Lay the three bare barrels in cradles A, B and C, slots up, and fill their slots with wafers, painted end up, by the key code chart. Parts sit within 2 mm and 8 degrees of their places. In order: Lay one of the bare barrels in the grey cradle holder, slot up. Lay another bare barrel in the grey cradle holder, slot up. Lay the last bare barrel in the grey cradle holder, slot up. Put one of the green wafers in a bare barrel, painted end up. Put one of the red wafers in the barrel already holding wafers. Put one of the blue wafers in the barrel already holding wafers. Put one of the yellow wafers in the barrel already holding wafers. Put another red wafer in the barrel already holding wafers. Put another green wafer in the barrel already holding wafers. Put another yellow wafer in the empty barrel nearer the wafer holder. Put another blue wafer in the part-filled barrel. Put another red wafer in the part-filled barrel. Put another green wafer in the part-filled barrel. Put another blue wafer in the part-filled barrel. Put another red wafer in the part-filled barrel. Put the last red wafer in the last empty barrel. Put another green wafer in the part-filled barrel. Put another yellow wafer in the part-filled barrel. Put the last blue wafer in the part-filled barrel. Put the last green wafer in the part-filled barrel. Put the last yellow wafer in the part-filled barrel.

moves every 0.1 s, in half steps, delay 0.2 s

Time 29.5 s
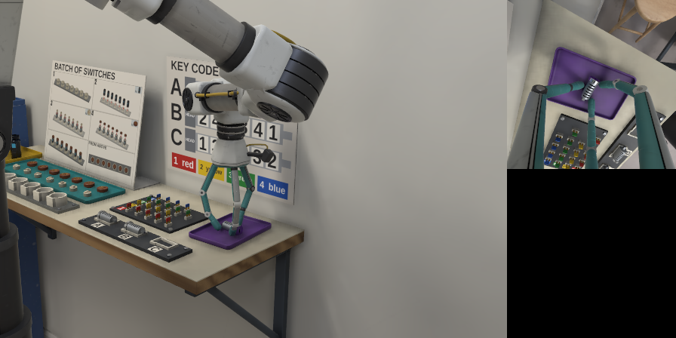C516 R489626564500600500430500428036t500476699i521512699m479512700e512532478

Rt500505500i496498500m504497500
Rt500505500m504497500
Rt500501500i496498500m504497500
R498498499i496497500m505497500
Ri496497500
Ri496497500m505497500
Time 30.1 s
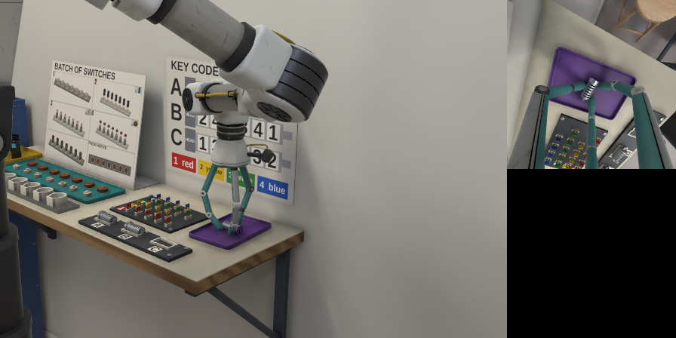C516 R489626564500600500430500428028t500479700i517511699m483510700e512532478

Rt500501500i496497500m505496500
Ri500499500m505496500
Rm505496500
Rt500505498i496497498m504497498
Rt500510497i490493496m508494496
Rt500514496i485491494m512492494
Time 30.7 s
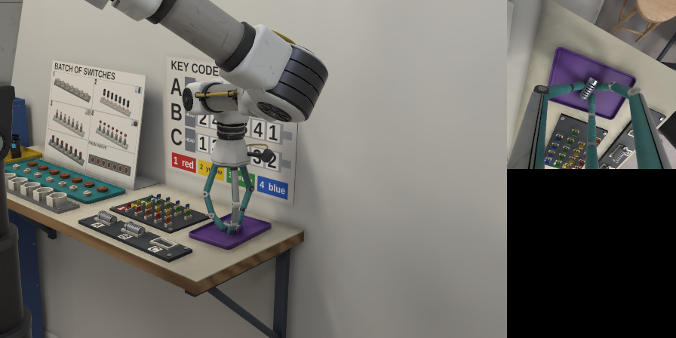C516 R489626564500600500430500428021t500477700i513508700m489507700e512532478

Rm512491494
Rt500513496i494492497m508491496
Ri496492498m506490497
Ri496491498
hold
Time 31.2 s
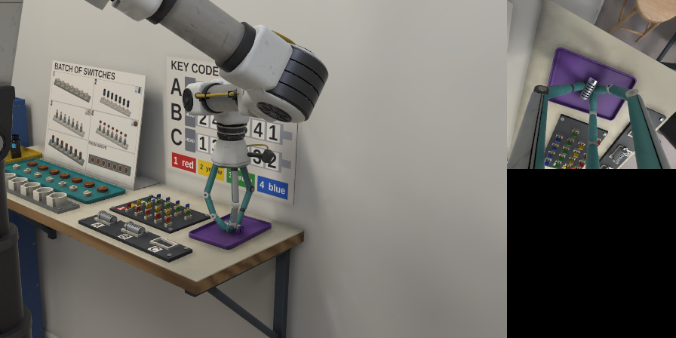C516 R490626564500600500430500428012t500479699i505507697m495507698e512532478

hold
R497494501i496490497m504489496
R497490501
R498484499
R498478499500502500500
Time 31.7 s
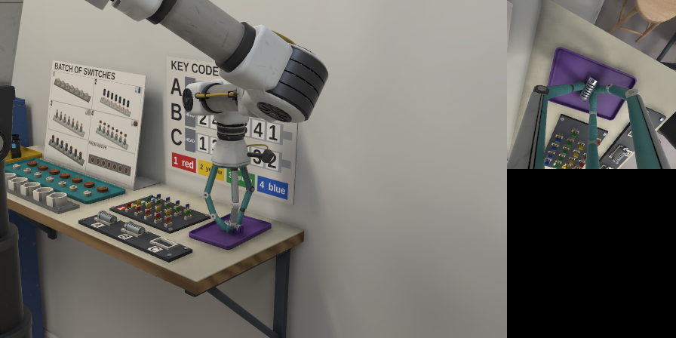C516 R490626564500600500430500428012t500479699i506506698m495506698e512532478

R496472498500514500500i497491497m503490497
R493466497500530500500
R486466491500552500500
R478468485500570500500i498491498m502490498
R472474480500580500500
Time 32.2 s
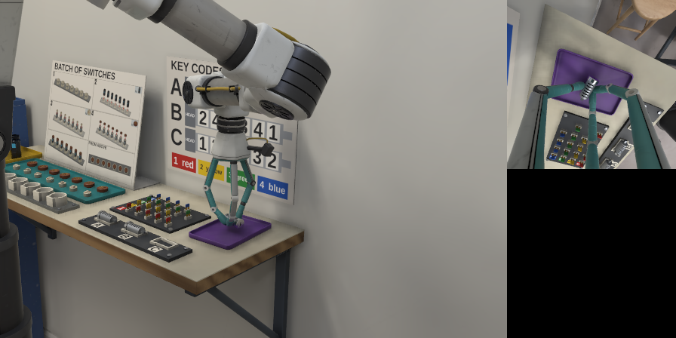C516 R489622564500600500425500433012t500478699i506505697m495506698e513531477

R468478479500584500500
R464484477500584500500
R464486477500586500500t500514496i499490499m502489498
R463492476498586499500
R463494476498586499500e486526483
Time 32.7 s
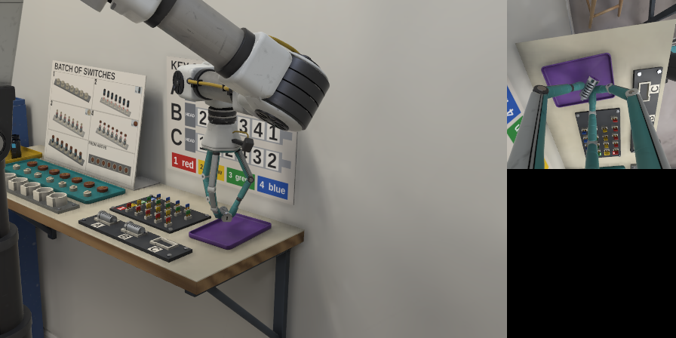C516 R484617560500600501401500484012t500478699i506505697m495506698e511535473

R463496476500584500500
R463496476500584500500
R463498476500584500500
R463498476500584500500
R463498476500584500500
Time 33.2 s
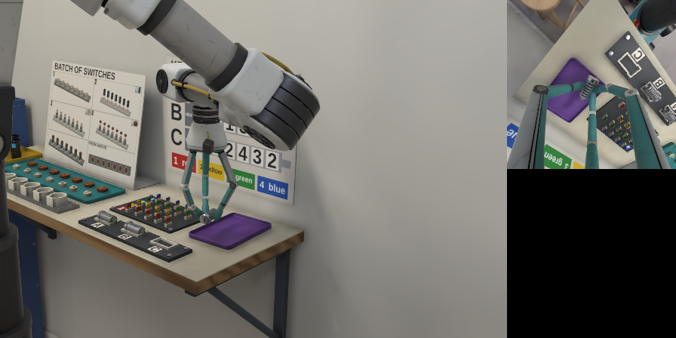C516 R477616556500600500409500541012t500478699i506505698m495505698e508542469

R463498476500586500500
R463498476500586500500
R464498477500586500500
R465500475498584499500
R463500476500584500500
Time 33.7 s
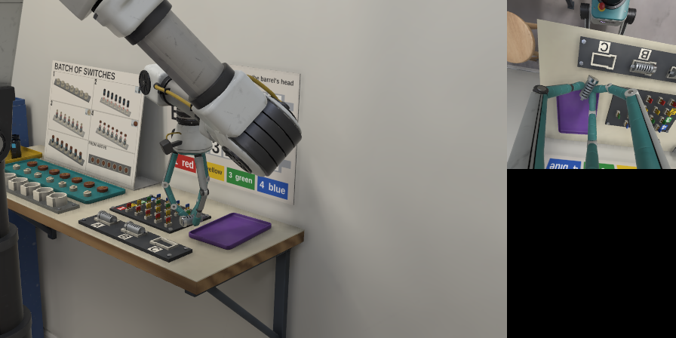C516 R469616550500600500456500590012t500478699i506505698m495505698e501550465

R463504476500584500500
R464508477500584500500
R470514479500584500500
R474518484499582497500
R481518489499572497500
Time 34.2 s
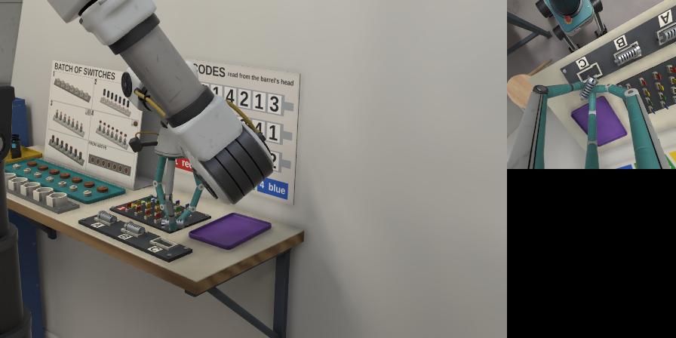C516 R462616545500600500518500598012t500478699i506505698m495505698e491559460

R489518495499556497500
R495514497500532500500
R498510499500514500500
R498504499
hold
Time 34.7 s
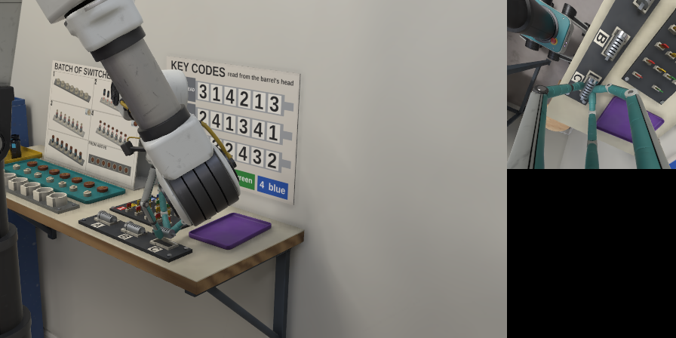C516 R458621543500600500563500578012t500478699i506505698m495505698e480566456

hold
hold
R498502499502502501500
R499506502502506501500
R500510500
R499508502
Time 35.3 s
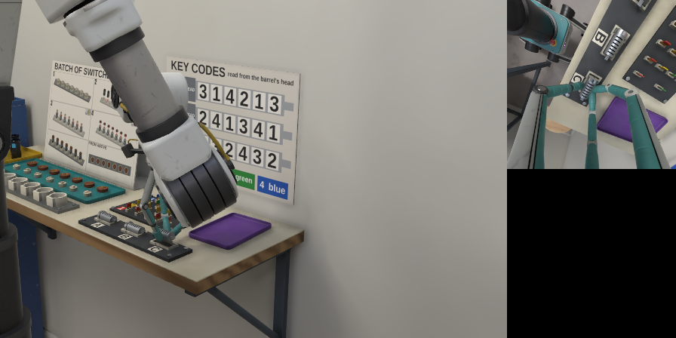C516 R459622543500600500564500577012t500478699i506505698m495505698e480566456

R498506499
R498504499
hold
hold
R497498501
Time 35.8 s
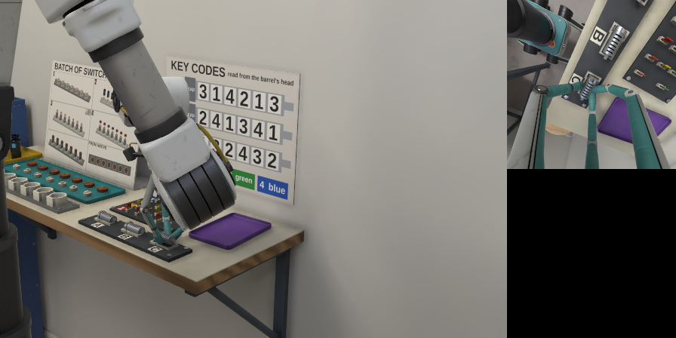C516 R459624543500600500566500575012t500478699i506505698m495505698e479567455

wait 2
Rt500508498i500495499m501495499
Rt500499500i500500501m500500501
Ri501500500m499500500
Rt500499500i502501500m498501500
Rt500499499i502501499m497501499
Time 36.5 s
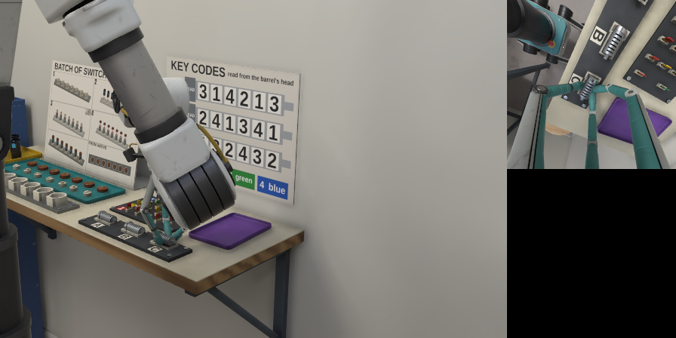C516 R459624543500600500566500575014t500476700i507506699m495506699e479567455

Rt500498500i503501500m497501500
Rt500494500i510505500m489505500
Rt500496500i511505501m488506501
Rt500499500i509504501m490504501
Rt500503500
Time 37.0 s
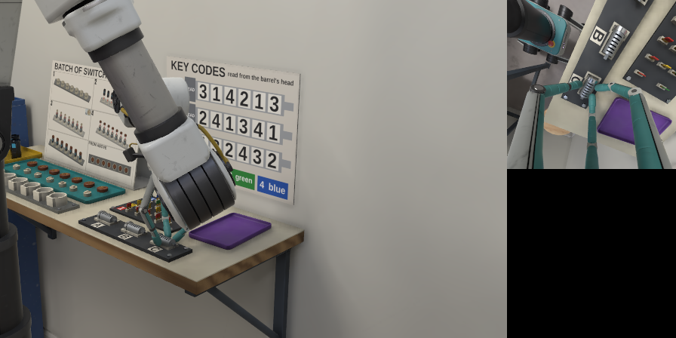C516 R459624543500600500566500575024t500473700i511508699m490508699e479567455

R498496499t500504500i502501500m498500500
R498492499t500504500
R498484499
R496476498
R496478498
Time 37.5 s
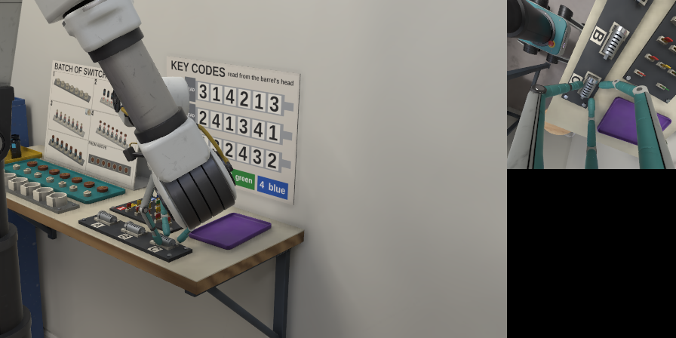C516 R459624543500600500566500575036t500475699i521512699m479512699e479567455

R496484498
hold
R497496501
hold
hold
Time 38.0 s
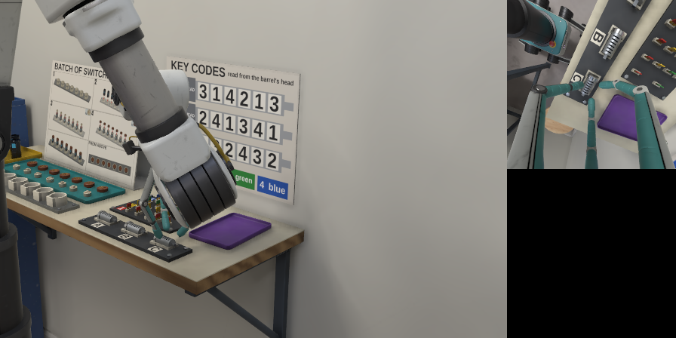C516 R459620543500600500566500575036t500476699i521512699m479512699e480566456

R496488505500512500500t500505500i496497500m504498500
R493478510500526500500t500510500i492495500
R486472531500546500500t500505500i496498500m504498500e486504535
R478476552498560499500t500504500i496498500m504497500e499494559
R472484580498570499500t500502500i498499500m504497500e496490584
R465490599500572500500t500501500i499499500m501499500e468496598
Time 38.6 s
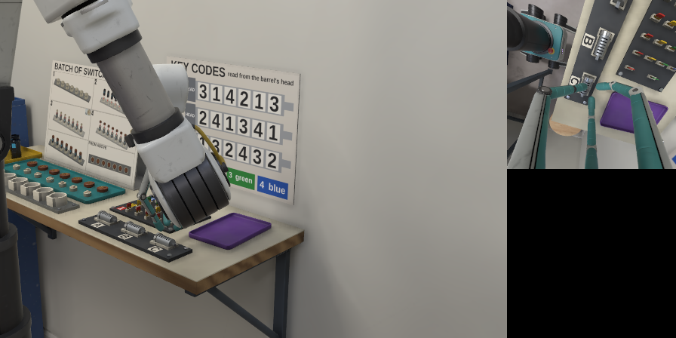C516 R458618545499600501575500566023t500484699i515509699m483510699e477567458

R461496612500574500500t500506498i494496498m506497498e437504603
R456496618501574498500t500501500i499499500m501500500e420502606
R457496621501574498500t500503499i496498499m504498499e417494607
R456498623503572499500t500497501i502501501m498501501e418484605
R456498623503572499500i502501501e419474603
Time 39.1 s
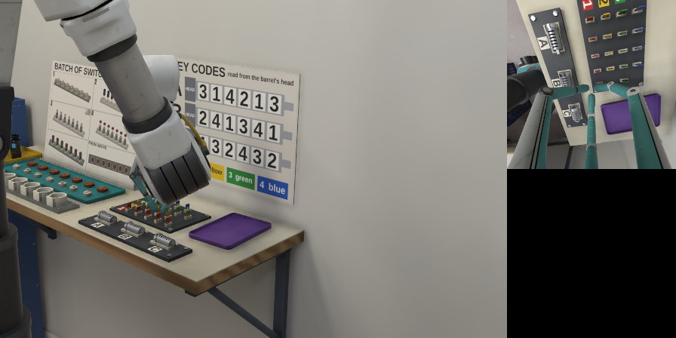C516 R450616568500600499599500513013t500488699i511506698m489507699e469567480

R455498620503572499500m498501501e422464602
R458502610501574498500
R464510596503572499500
R474524570503560499500
R484534543503546499500
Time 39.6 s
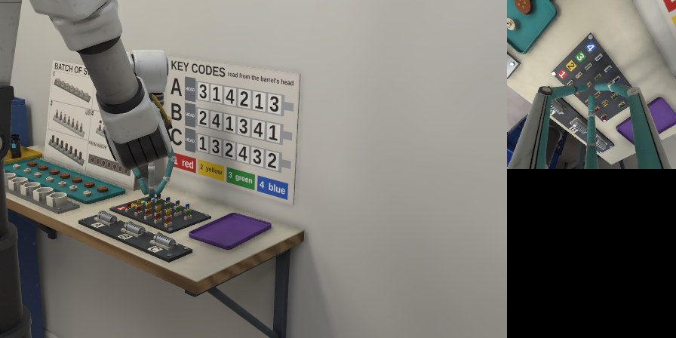C516 R442616594500600499591500459016t500485699i512507699m487507699e451561503

R493532521503528499500
R497524507
R497514501
hold
hold
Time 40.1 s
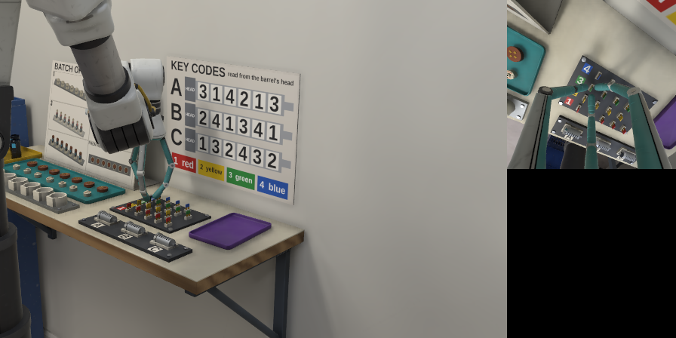C516 R439622602499600500577500436016t500485699i512507699m487507699e443556511

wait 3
Rt500502500i498499500m502499500
Rt500504500i496498500m504497500
Rt500504500i496498500
Rt500504500i496498500m504498500
Rt500504500i496498500m504498500
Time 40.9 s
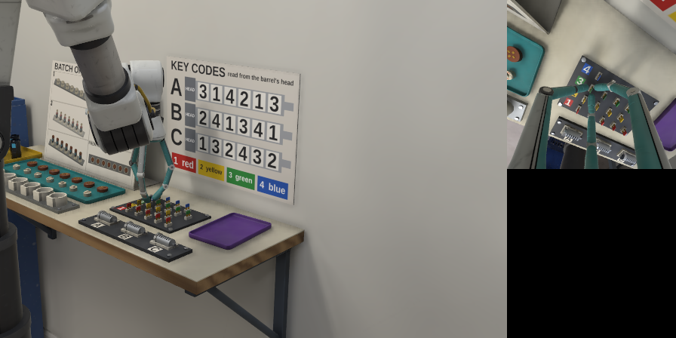C516 R439623602500600500577500436012t500488699i511506699m489506699e443556511

Rt500504500i496498500m504498500
Rt500499500i496497500m504497500
Rt500502499i497498499m503498499
Rt500507497i493495496m507495496
Ri492495496m508495496
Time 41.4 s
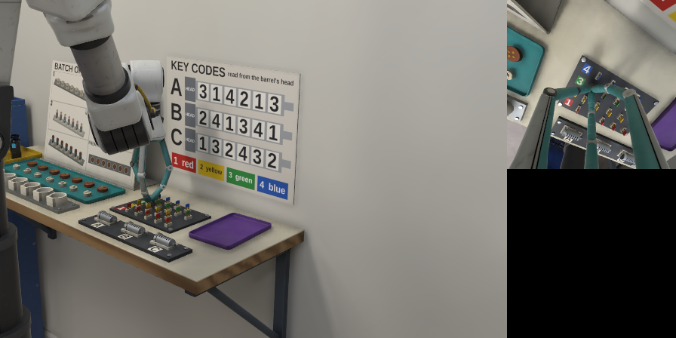C516 R439623602500600500577500436002t500491700i505504700m494504700e443556511

R498496499t500508497m508495496
R498490499t500507498
R496480498
R491468491
R482458481
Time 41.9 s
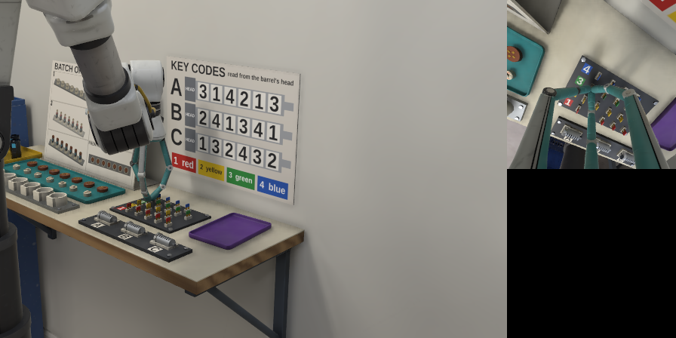C516 R439623602500600500577500436000t500492699i504503699m495503699e443556511

R468464459e495522473
R452474438e487534457
R438488416e476544438
R429494405498502499500e467546429
R431498406e467542429
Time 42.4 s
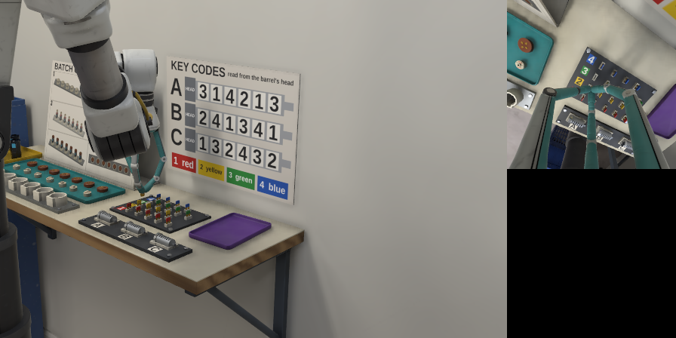C516 R435616596500600501577501436000t500492699i504503699m495503699e441560506

R437500418
R449502434
R460504448
R475508469
R486510483
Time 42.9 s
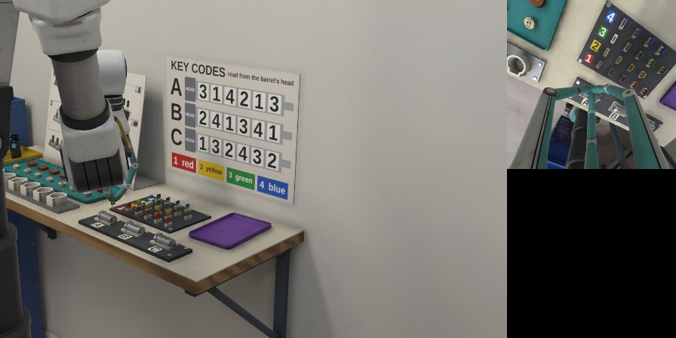C516 R421615578500600501576500435000t500492699i504503699m495503699e434569491

R494508495
hold
hold
hold
hold
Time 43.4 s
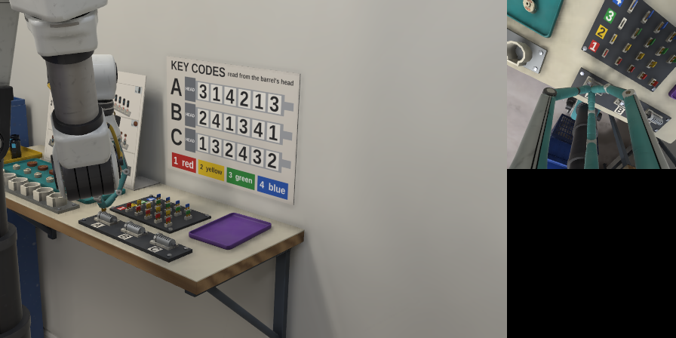C516 R418617574500600500576500435000t500492699i504503699m495503699e433570488

R498502499
R498506499
R498508499
R498506499
R498504499
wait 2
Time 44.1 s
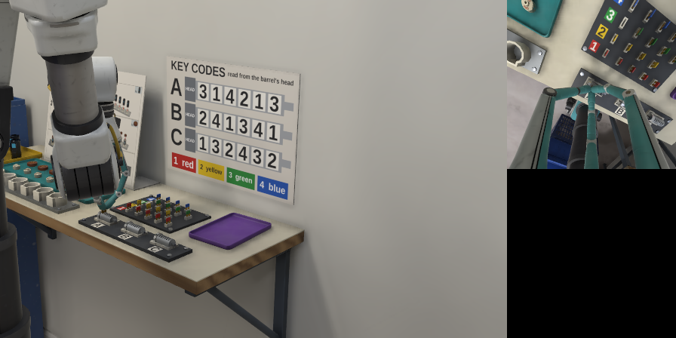C516 R418619574500600500576500435000t500492699i504503699m495503699e433571487

hold
R498500499t500505499i494496498m506496498
Rt500502499i498499499m502499499
R498502499t500499500i501500500m499500500
Rt500499500i501501500m499501500
R498496499t500498500i502501500m498501500
R497490501t500498500i502501500m498501500
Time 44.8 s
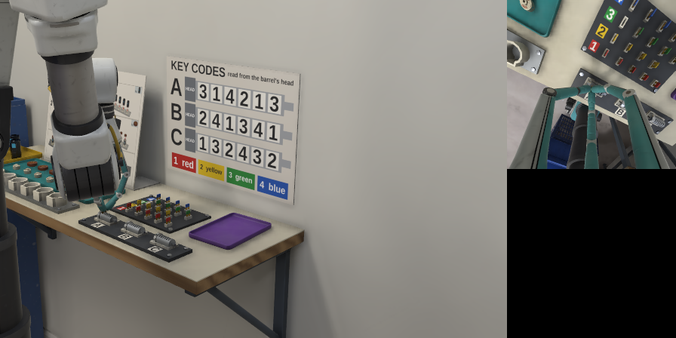C516 R418619574500600500576500435001t500492699i505504699m495504699e433571487

R504486511t500495500i506503500m495503500
R513484524t500496500
R524488542m496502500e520482538
R536492556e526476549
R540500565i501500500e528472555
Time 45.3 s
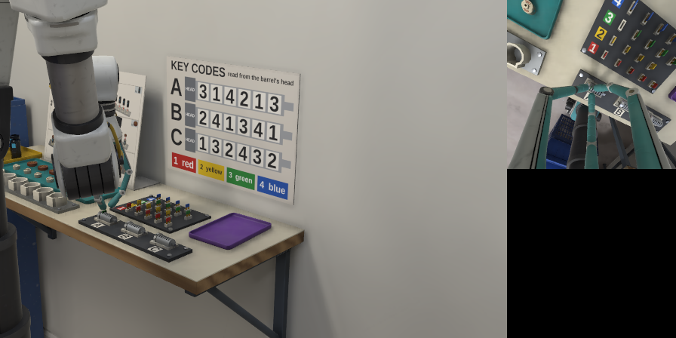C516 R419618574500600500576500435011t500487699i510506699m490506699e433570489

R540506565500498500500e524472553
R531518552e520478538
R520528533
R508528515503500499500
R502522505
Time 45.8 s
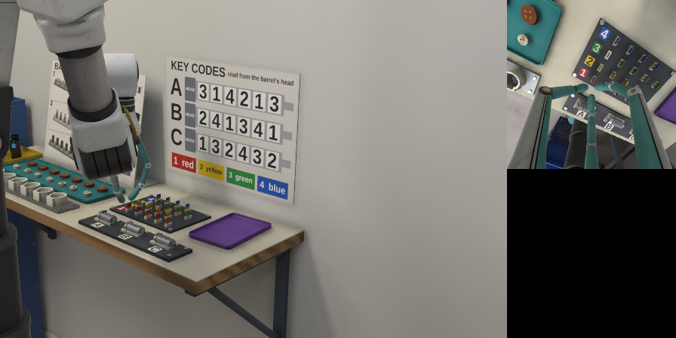C516 R428618588500600499577500436016t500486699i512507699m488507699e438564500

hold
hold
hold
hold
Rt500505500i496497500m504497500
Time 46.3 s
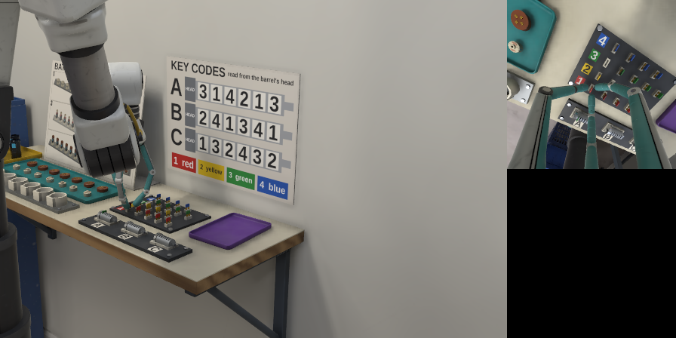C516 R429623590500600500577500436016t500486699i512507699m488507699e439564500

hold
Rt500505500i496498500m504498500
Rt500505500i495498500m504498500
Ri496498500m504498500
Rt500500501i496497500m504497500
Rt500503498i497497498m504497498
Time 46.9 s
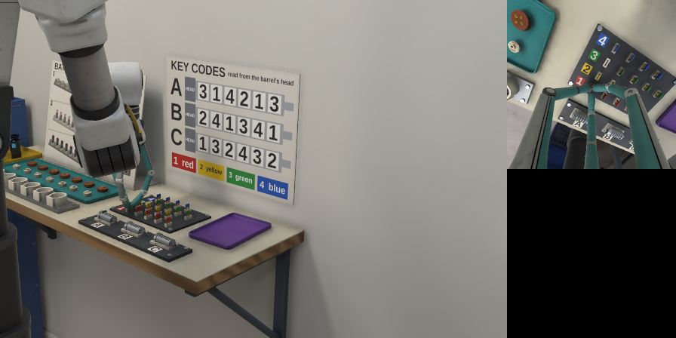C516 R429623590500600500577500436005t500492699i508505700m492505699e439564500

Rt500508496i493495496m507495496
R497496501t500509496
R497488501i493495497m506495497
R497476497t500506499i495495498m505495498
R493464490t500505499i497496499m503496499
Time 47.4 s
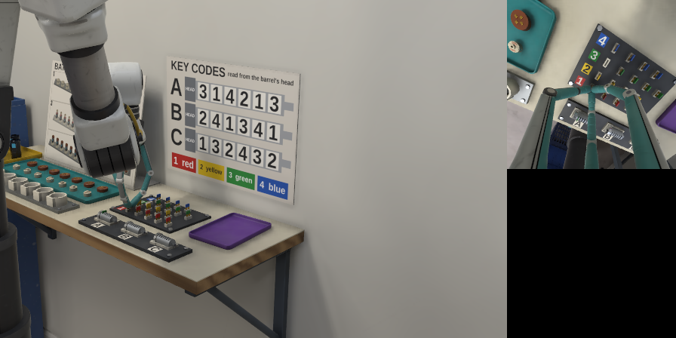C516 R429623590500600500577500436000t500493699i505504699m495504699e439564500

R485462475
R472468456t500506498
R462478438m503495498e484524457
R458488430e484526449
R460496433e485524451
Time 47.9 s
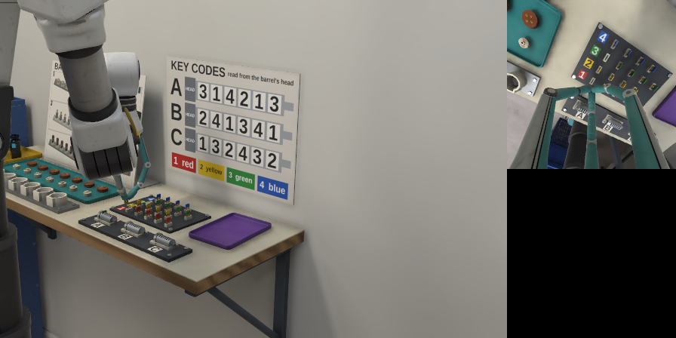C516 R427617587500600501577500436000t500493699i505504699m495504699e437565498

R466504445498502499500e486520458
R476508462
R485510480
R493508492
hold
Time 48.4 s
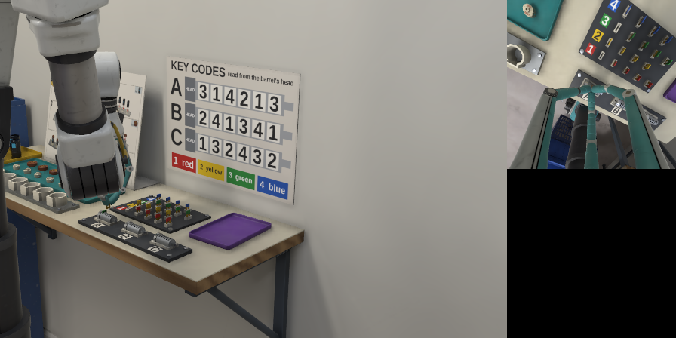C516 R420616574501600501576500435000t500493699i505504699m495504699e434571488

Ri497495498
hold
hold
R498502499
R498504499
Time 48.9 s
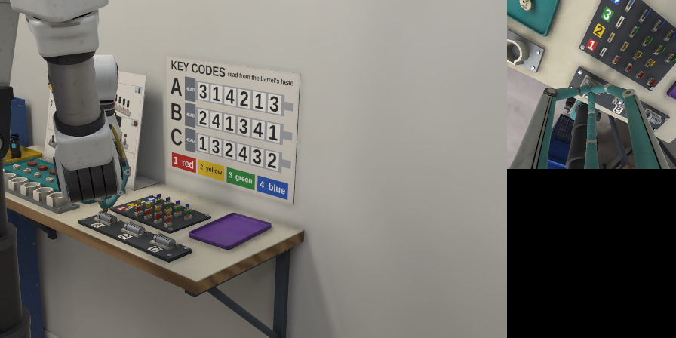C516 R419617573501600500576500435000t500493699i505503699m495504699e434571487

R498506499
R496506498
hold
hold
hold
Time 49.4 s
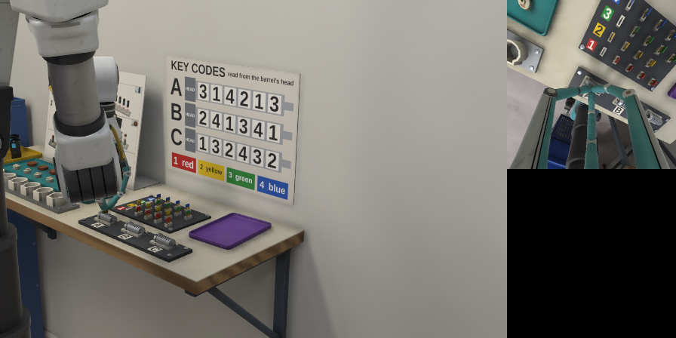C516 R419618573501600500576500435000t500493699i505503699m495503699e434571487

R498500499t500505498i499496499m502496499
R498502499t500502500i499499500m501499500
Rt500499500i501500500m499500500
Rt500499500i501501500m499501500
R497496501t500498500i502501500m498501500
R499492502t500498500i502501500m498501500
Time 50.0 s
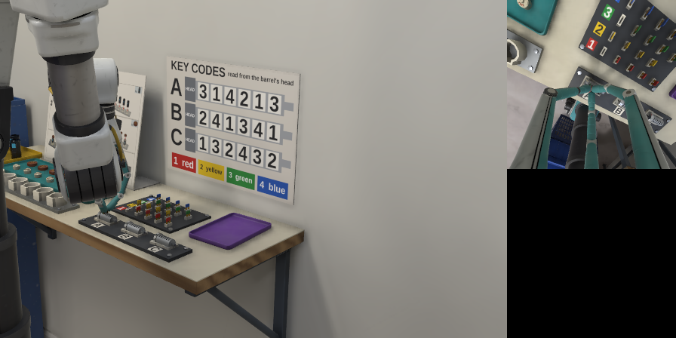C516 R419619573501600500576500435002t500492700i506504700m494504700e434571486

R506486511t500495500i505503500m495502500
R515484525i505503500
R528488544i504502500
R539494562m498501500
R553498580e533466566
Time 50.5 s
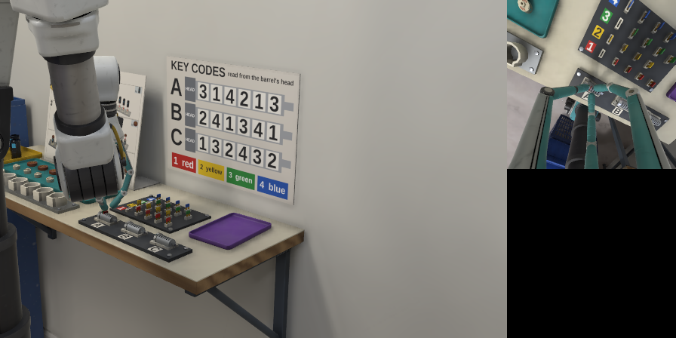C516 R420618573501600500576500435011t500487700i510506699m490506699e434570488

R562498590e540456576
R567496597502498501500
R567496597
R562500590
R553506580
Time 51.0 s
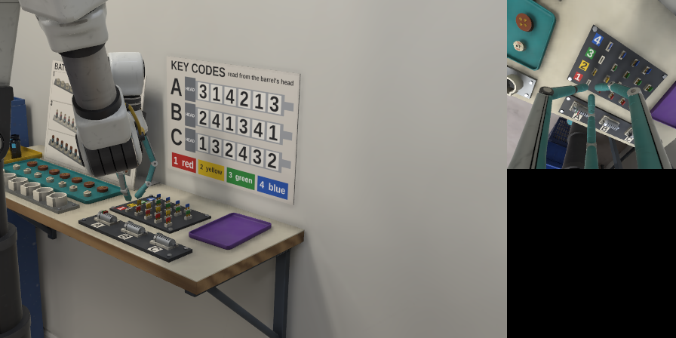C516 R431617589501600499576499435016t500486700i512507700m487507700e440563502

R539516558
R526526539
R511528518
R501522507
hold
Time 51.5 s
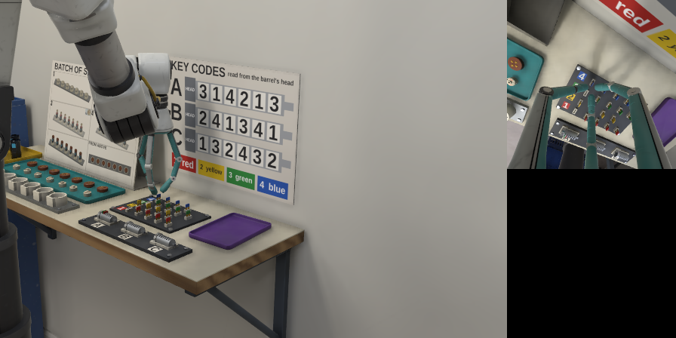C516 R443619606500600499577500436016t500486700i512507700m487507700e444552516

R499504497
hold
hold
hold
Rt500504500i498498500m503499500
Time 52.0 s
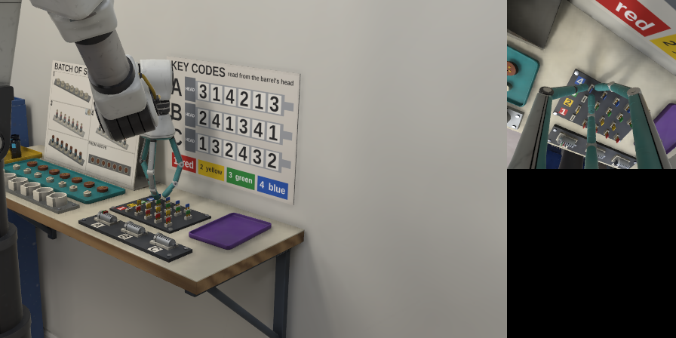C516 R444623608500600500577500436016t500486700i512507700m487507700e444552516

Rt500506500i496497500m504497500
Rt500506500i496497500m504497500
Rt500506500i495498500m504497500
Rt500506500i495498500m505498500
Rt500502499i499499499m501500499
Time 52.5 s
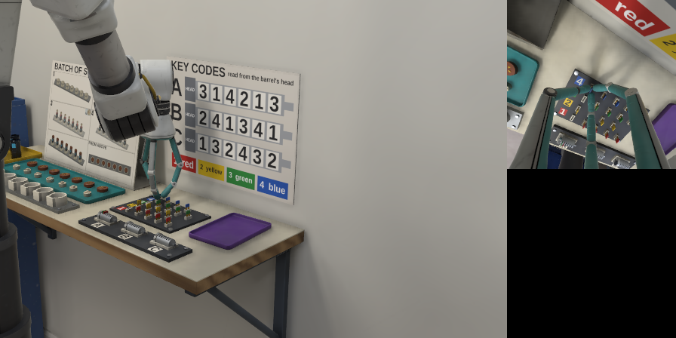C516 R444623608500600500577500436006t500492700i509505700m491505700e444552516

Rt500505497i495495497m506496497
Rt500508496i493493496m508493496
R498496499m507494497
R496490498m505494497
R496482498m504494498
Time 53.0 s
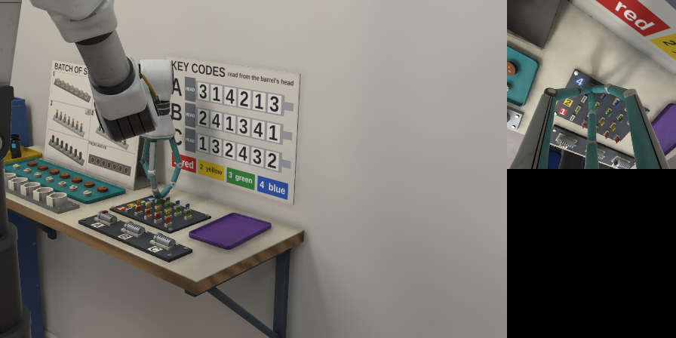C516 R444623608500600500577500436000t500494699i505504699m495504699e444552516

R493470492i495494498e507500499
R488460483i494495497m506495497e506506492
R474462461e499524473
R460472439e488540455
R446486417e480552438
